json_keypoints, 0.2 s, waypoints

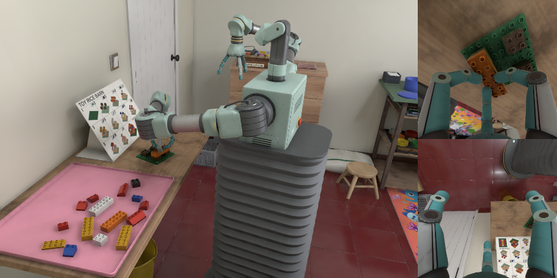R 326 -428 331, 0 0 -100, 35 94 0, 142, tips 0 -82 147, 71 41 147, -71 41 147. L 512 -4 42, 1 -1 -100, 99 -14 1, 23, tips 0 22 131, 16 -10 131, -15 -10 130. Base. Camera -251 1230 777, 36 -83 -42, -91 -41 3
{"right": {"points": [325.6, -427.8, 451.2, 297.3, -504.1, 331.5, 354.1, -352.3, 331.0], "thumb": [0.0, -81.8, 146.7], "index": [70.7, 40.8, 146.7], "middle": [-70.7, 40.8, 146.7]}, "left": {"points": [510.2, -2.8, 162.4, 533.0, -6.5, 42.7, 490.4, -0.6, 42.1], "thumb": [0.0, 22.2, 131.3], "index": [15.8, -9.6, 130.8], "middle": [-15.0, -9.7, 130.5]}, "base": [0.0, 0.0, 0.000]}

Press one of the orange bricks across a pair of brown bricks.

{"right": {"points": [328.3, -428.3, 450.7, 299.7, -504.6, 331.0, 356.6, -352.8, 330.4]}, "left": {"points": [511.5, -3.1, 161.1, 525.4, -5.1, 41.1, 498.1, -1.2, 41.1], "thumb": [0.0, 21.2, 130.8], "index": [14.3, -8.7, 130.3], "middle": [-14.0, -8.8, 129.9]}, "base": [0.1, -0.2, 0.000]}
